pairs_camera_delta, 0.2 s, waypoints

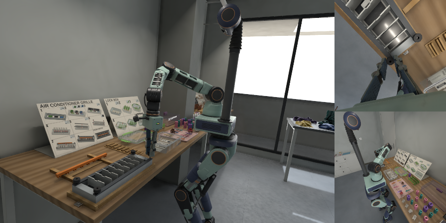R -85 197 921, -8 98 17, -60 -18 78, 23. Base. Camera 1211, 8 -98 -17

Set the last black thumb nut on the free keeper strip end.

position x=+0 y=+1 z=+1 rotation rx=+0.0 ry=+0.1 rz=+0.0 grip=-23 | base forward=+0 left=+0 turn_left=+0.0
